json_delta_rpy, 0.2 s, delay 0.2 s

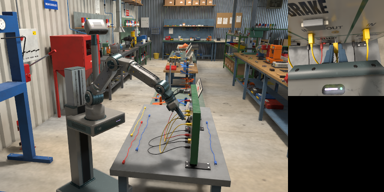R 753 83 233, 51 27 -82, 47 -88 0, 12. Base. Camera 1415 -1191 773, -58 77 -28, 80 60 0

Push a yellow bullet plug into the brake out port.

{"arm": {"position": {"x": 7.4, "y": 3.0, "z": 0.0}, "rotation": {"roll": 0.4, "pitch": -0.6, "yaw": 0.0}, "grip": 0.00}}
